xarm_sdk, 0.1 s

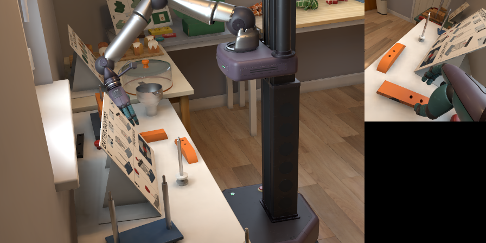R 528 104 864, -29 -2 -96, -4 100 -1, 52, tips 15 13 124, 24 80 126, 6 80 125, -10 40 66, -21 39 60. Base. Camera 580 1911 1668, -12 -90 -42, -98 17 -8
arm.set_servo_cartesian([528.1, 103.6, 863.7, -179.6, -17.2, -177.5])
arm.set_gripper_position(458)
arm.move_thumb(15.0, 13.5, 124.4)
arm.move_index(23.9, 80.2, 125.5)
arm.move_middle(6.5, 80.2, 125.3)
arm.move_ring(-9.7, 40.5, 65.8)
arm.move_little(-21.4, 38.8, 59.6)
base.move(0.0, 0.0, 0.0)

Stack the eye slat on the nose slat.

arm.set_servo_cartesian([527.6, 103.4, 852.0, -179.6, -17.2, -174.5])
arm.move_index(23.9, 79.8, 125.5)
arm.move_ring(-9.8, 40.5, 65.7)
arm.move_little(-21.2, 38.8, 59.6)
base.move(0.0, 0.2, 0.0)
